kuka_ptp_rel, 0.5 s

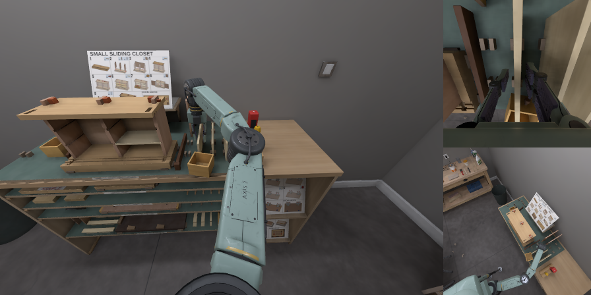R joints 20 100 -81 52 -88 104 34, 883 70 92, 0 0 -100, -1 -100 0, 33. Torso joints 614. Base. Camera 243 -5 508, 80 -4 -60, -6 -100 0

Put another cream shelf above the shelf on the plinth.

PTP_REL {A1 0.01, A2 -0.25, A3 -0.18, A4 -0.04, A5 -0.13, A6 -0.23, A7 -0.10}
GRIP(0.0)
